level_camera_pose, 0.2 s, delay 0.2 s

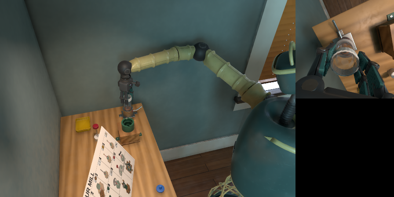R -135 961 1161, -1 100 1, -41 0 -91, 53. Base. Camera 1099, 0 64 77, 100 0 0
R466740540499600501459500409053 B500500500

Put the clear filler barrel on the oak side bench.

R466740540499600500465500406044
